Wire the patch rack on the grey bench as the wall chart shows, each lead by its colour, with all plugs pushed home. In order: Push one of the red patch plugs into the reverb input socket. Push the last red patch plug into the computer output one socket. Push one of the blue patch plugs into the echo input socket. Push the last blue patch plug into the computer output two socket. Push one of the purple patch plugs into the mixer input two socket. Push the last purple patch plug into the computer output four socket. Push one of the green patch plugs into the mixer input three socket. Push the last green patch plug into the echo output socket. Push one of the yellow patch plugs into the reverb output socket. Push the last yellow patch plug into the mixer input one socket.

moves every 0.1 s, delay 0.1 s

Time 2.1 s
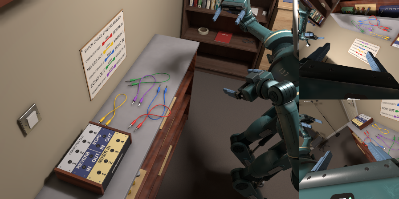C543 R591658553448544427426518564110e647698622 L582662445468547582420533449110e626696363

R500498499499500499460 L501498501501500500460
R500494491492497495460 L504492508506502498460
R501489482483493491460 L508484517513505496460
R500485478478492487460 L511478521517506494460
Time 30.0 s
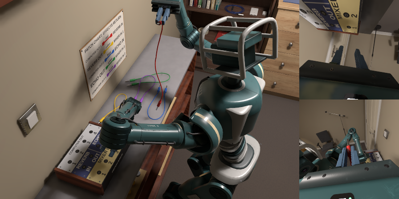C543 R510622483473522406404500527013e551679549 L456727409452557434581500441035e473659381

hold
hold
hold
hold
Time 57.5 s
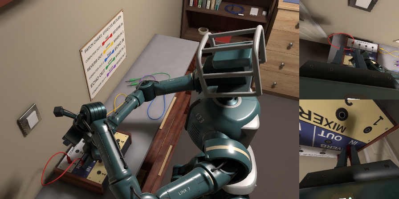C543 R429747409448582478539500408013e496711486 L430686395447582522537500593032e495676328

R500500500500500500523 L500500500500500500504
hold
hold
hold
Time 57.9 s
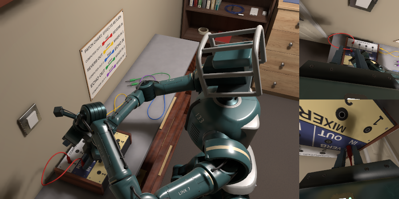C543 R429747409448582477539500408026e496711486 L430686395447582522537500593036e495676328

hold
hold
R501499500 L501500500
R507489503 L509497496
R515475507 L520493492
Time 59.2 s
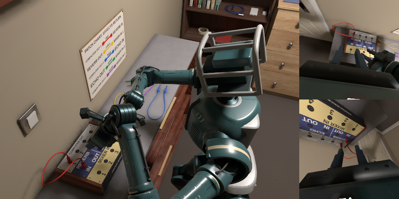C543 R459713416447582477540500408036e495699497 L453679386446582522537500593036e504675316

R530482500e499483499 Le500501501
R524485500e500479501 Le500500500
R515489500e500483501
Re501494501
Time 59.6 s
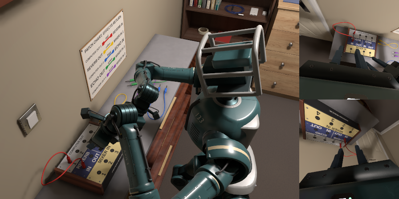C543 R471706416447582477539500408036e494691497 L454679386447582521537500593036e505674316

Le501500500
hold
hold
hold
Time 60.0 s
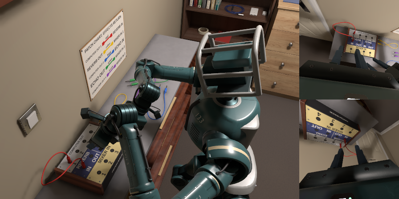C543 R471705416448582478539500408036e494689498 L454678386447582521537500593036e505674316

hold
R500500499 L500500500
R500500499
hold
hold
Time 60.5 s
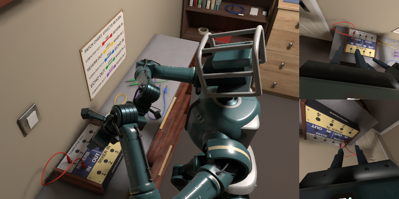C543 R471706416448582478539500408036e494689497 L454679386447582521537500593036e505674316

R502501516 L504511492500498500500
R504502533 L508523482500495499500
R505503547500503499500e513497547 L511532475500489498500
R505503554500507498500e518493551 L512536471500484497500
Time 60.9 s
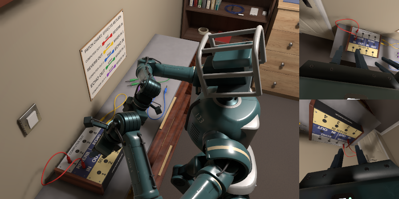C543 R472706425448582478539500408036e496691504 L456685381446582519532500595036e508677312

R506502559500511498500e521499549 L513538468500479497500
R506503560500514497500e526494549 L513538468500477497500
R506503561501516497500e530490548 L512533472499480498500
R507504562501517497500 L510529476499484498500
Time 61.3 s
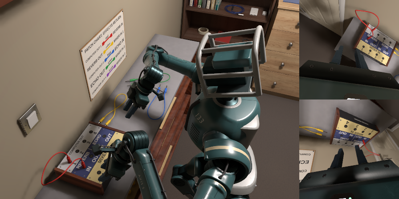C543 R475708450447584486523498403036e505688526 L461701368446584502502499600036e517683305

R507504562501518497500 L508524481500488499500
R506503562501519498500 L506518485500492500500
R506503561501519499500 L504510492
R507503562501518499500
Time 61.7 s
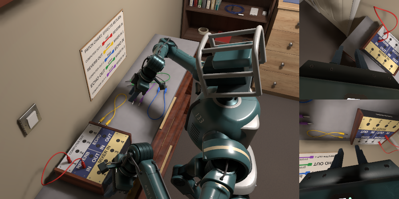C543 R478709477448585501496499400036e520689543 L464710360447585493486499599036e524687301

R507503561501517500500
R506503558501515501500
R505503551501512501500
R504502542500509500500
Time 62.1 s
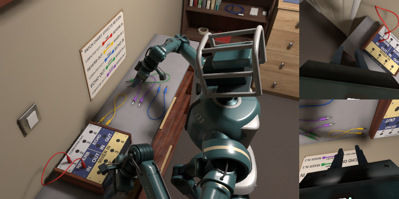C543 R481710502449585514473499404036e539691555 L465710360447585493487500599036e525687300

R504501534500507500500
R503501526501505500500
R502500515
hold
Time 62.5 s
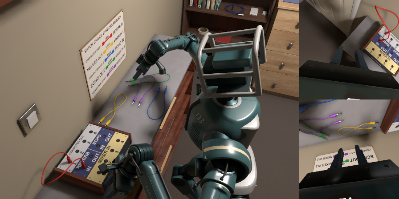C543 R483711515451585519464500407036e553692560 L465710360447585493487500599036e525687300

hold
hold
B500498500
B498494500
L500500500 B496488500
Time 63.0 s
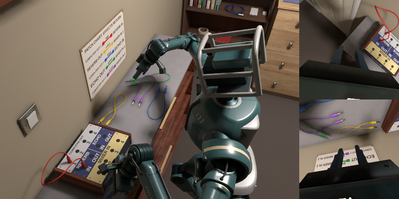C543 R483711516451585519464500407036e554691560 L464710360447585493487500599036e525687301

R500500501 B494481500
B493474500
B492470500
B491468499
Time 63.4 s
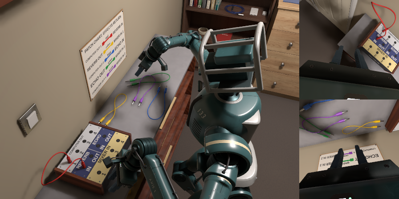C543 R486711525451585519464500407036e558691571 L468711369447585493487500599036e529687311

B490466499
B490465500
B490467500
B491469500
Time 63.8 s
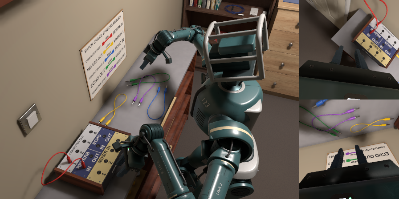C543 R492711537451585519464500407036e563691581 L473710382447585493487500599036e534687322

B492473499
B494478500
B495484500
B497490500
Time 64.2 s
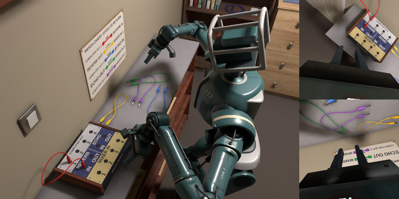C543 R497711549451585519464500407036e568691593 L478710394447585493487500599036e538687333

R500500499
hold
hold
hold
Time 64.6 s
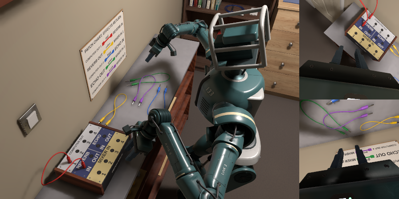C543 R498711551451585519464500407036e569692595 L479710396447585493487500599036e539687336

hold
R504511500507495495496 L504504517503499499500
R509522499515489490500 L509508534506497498500
R511527500520485486500 L512510549509496496500
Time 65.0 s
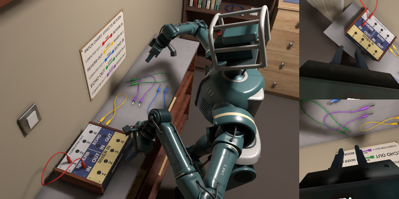C543 R498712551453585521466505406032e568692595 L480711398448585495486498599036e538687336

R511527501522482483500 L514512556512495495500
R511526500522481480500e478502493 L516513560514494494500e462497528
R511524500522480478500e477494492 L517514562516493493500
R511522501521480476500 L517513562517492492500
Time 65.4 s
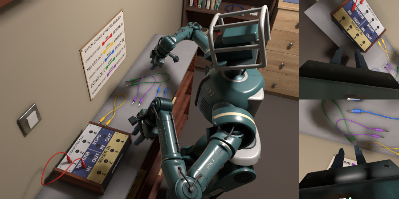C543 R503724551467586538496539408032e560694593 L486716421454589505478483596036e522686347

R510522501519481475500 L517513562518491490500
R510522501517481473500e476472486 L517513562519491488500
R509520501516482472500e475469485 L517512562519491488500
R510520501515483470500e472480481 L518512562518490486500
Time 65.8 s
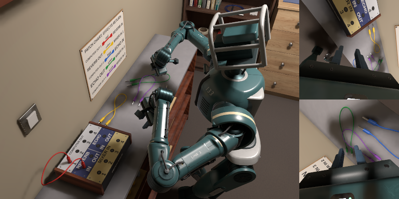C543 R507734552485582555540556428032e550687588 L493722447465591522462465586036e508688362

R510521501513483469500e471486478 L516511559517490486500
R508523500511484468500e470482475 L509507537511494491500
R508524500509485468500e468479467 L503502513505498497500
R506523500508487469500e470488468
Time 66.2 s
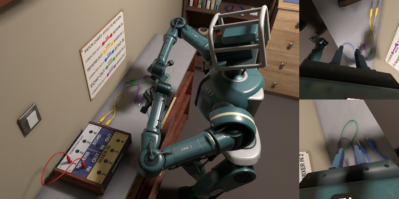C543 R511743552505572570579540453032e537679579 L500726470477590538445456571036e500694377

R504524501506489471500e475505475
R503525501503492477500e481516482
R503523501502495484500
R501514500501498492500
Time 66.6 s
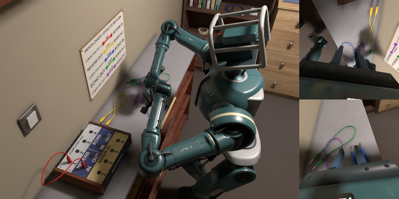C543 R513753552520560578595507470032e526679568 L500726470477589539445455570036e500695377

hold
hold
R500500500
R500502500
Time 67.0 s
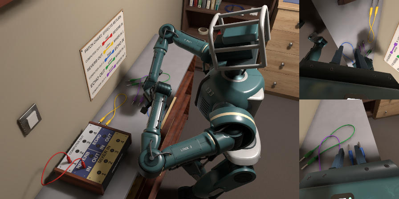C543 R513757552523557579596500472032e524682566 L500726470477589539445455570036e500695377

R500508501
R500514502
R499516502
R500515501
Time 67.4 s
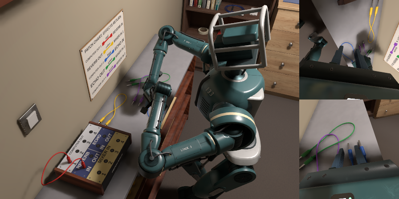C543 R513762553523557579596500471032e523685565 L500726470477589539445455570036e500695377

R500511500
R500507500
R500505500
R500504500
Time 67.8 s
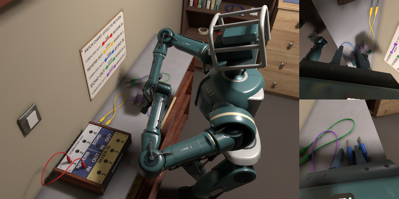C543 R513765553523557579596500472032e523687565 L500726470477589539445455570036e500695377

R500503500
hold
hold
R500502500499499500469
hold
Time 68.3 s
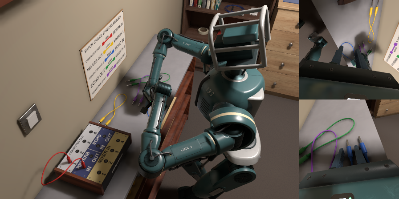C543 R513766553523557579596501472028e523688564 L500726470477589539445455570036e500695377

hold
hold
hold
hold
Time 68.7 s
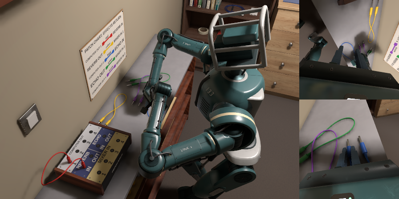C543 R513766553522557579596501472013e523688564 L500726470477589539445455570036e500695377

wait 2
R491491505 L504503516502499498500
R480482509 L508507532504497496500
R464485515 L512510545507496493500e490509537
R453494519 L514510551509495490500e491513538
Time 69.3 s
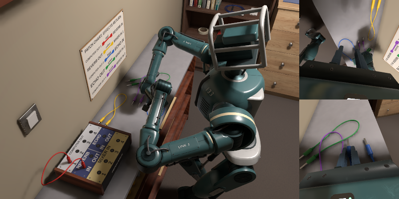C543 R507762555523558578596500472013e523685565 L502728479480588542441455567036e498696383

R452498519501500500500 L515511555511493487500e494519541
R458499516 L516511557512492485500e497523539
R466499513 L516510558513492484500e501525538
R473500510 L517510558513492482500e505528539
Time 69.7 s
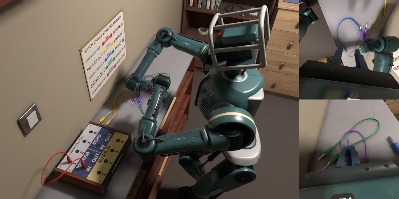C543 R488760563524557578596500471013e521685562 L509732503492584554426459553036e496703400

R485500505 L517510558513492481500e508529537
L516510557512493481500e511528536
R500500500 L516512556511494481500e515529537
L515514555510494481500e518527536
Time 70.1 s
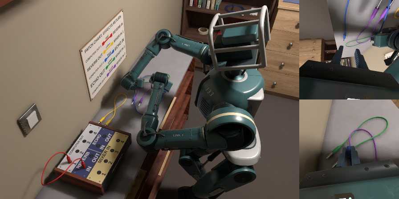C543 R483760565523557579596500472013e520686560 L516737527508573568411474538036e499715417

L514519552509495482500e521526534
L513524546508496485500e522525530
L509530531506496488500
L504533516504497491500
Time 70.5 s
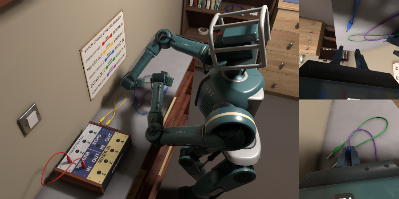C543 R483760565523557579596500472013e520686560 L522746548520561576405493530036e508726432

L500530505502499494500
L500525501
L500515500501499499500
hold
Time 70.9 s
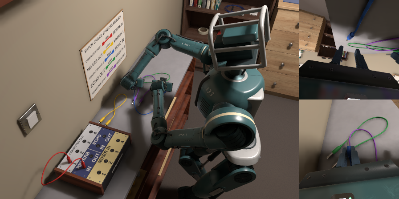C543 R483760565523557579596500472013e520686560 L523758551523558578404500529036e513734434

L499500499500500500500
hold
hold
L502508500
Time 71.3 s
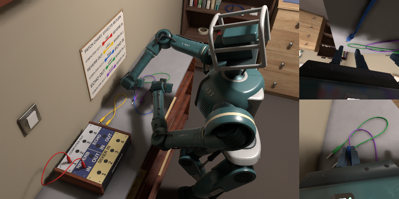C543 R483760565523557579596500472013e520686560 L523758551523557579404500528036e514735433

L504515501
L504517501
L502514500
L501511500e501502499
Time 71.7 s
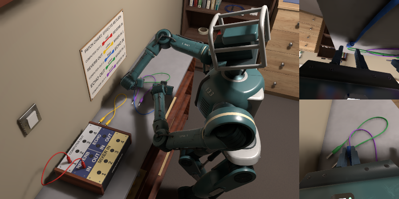C543 R483760565523557579596500472013e520686560 L524764551523557579404500528036e515737433

L500507500
L500505500
L500505500
hold
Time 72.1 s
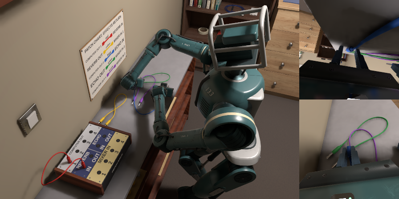C543 R483760565523557579596500472013e520686560 L524766551523557579404500528035e516738433

hold
L500504500499500500464
hold
hold
hold
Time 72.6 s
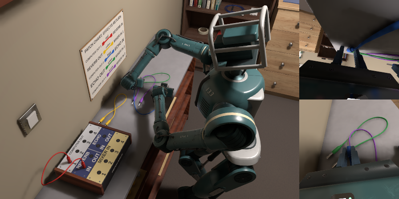C543 R483760565523557579596500472013e520686560 L525766551524557579404501529027e516738433

hold
hold
hold
hold
L499487496
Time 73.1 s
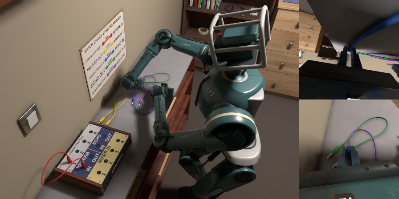C543 R483760565523557579596500472013e520686560 L525766551524557579404501529013e516738433

L500469490500500502500
L504454482500502507500
L507450473500504511500e478477482
L504448467499506515500e475470478
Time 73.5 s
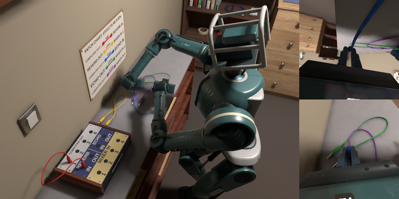C543 R483760565523557579596500472013e520686560 L526752545521559578405494530013e512735430

R500498500 L499451462498507517500e476468477
R501485503499500501500 L489458457498508519500e478467471
R504470507498500503500 L478467453497510521500e481468464
R509459514495501506500 L467476452496511523500e485469459
